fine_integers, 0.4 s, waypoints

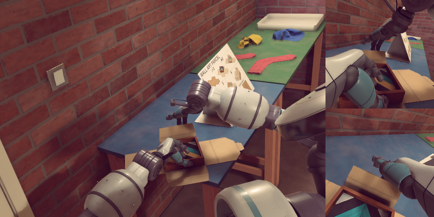R 881 141 61, -8 21 -97, 99 -10 -10, 0, tips 83 118 99, 33 100 130, 7 105 138. L 736 173 44, 16 -67 -73, -97 2 -23, 37, tips 21 -28 154, 30 -87 155, 6 -86 154. Base. Camera -302 391 847, 87 -13 -47, -22 -97 -13
88087,14063,6114,-21789,-19547,-1208,0,8320,11810,9857,3287,10009,12976,706,10488,13756,73640,17274,4389,17604,-19543,9171,3744,2126,-2842,15352,3034,-8690,15470,594,-8563,15364,0,0,0

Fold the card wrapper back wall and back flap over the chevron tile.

83108,14259,8113,-21370,-18918,-2308,0,8343,11812,9885,3281,9953,12960,662,10444,13716,73939,17282,3085,17646,-19532,9113,3739,2103,-2914,15344,3031,-8698,15468,600,-8777,15461,-7,2,-2
